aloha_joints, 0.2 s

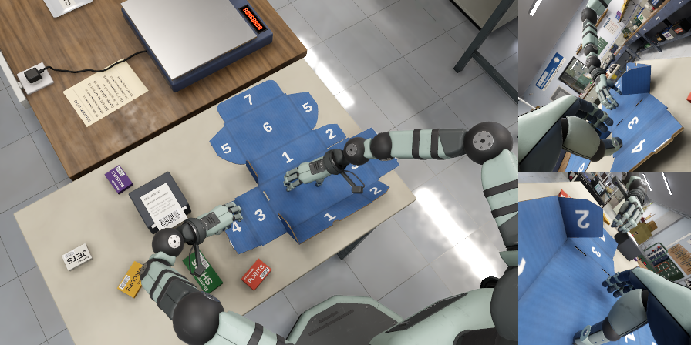R joints 100 19 45 84 2 -15 -85, 536 4 20, 5 15 -99, 28 95 16, 74, tips 13 -4 104, 18 82 105, 3 82 105, -10 82 102. L joints 106 36 4 69 -66 -42 -69, 515 228 75, 6 -43 -90, -13 89 -43, 19, tips 13 -24 104, 18 -55 105, 3 -55 105, -10 -55 102. Torso joints 745. Base. Camera 211 340 1210, 32 -19 -93, -45 -89 3
[1.843, 0.633, 0.065, 1.200, -1.151, -0.739, -1.202, 0.23, 0.013, -0.024, 0.104, 0.018, -0.055, 0.105, 0.003, -0.055, 0.105, -0.010, -0.055, 0.102, 1.754, 0.332, 0.786, 1.466, 0.034, -0.253, -1.489, 0.91, 0.013, -0.004, 0.104, 0.018, 0.082, 0.105, 0.003, 0.082, 0.105, -0.010, 0.082, 0.102, 0.745, 0.000, 0.000, 0.000]

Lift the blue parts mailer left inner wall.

[1.740, 0.691, 0.156, 1.065, -1.182, -0.831, -1.162, 0.25, 0.013, -0.023, 0.104, 0.017, -0.055, 0.105, 0.003, -0.056, 0.105, -0.010, -0.056, 0.102, 1.689, 0.345, 0.783, 1.438, -0.021, -0.253, -1.526, 0.73, 0.012, 0.012, 0.106, 0.018, 0.082, 0.106, 0.003, 0.082, 0.105, -0.010, 0.082, 0.102, 0.744, 0.000, 0.000, 0.000]
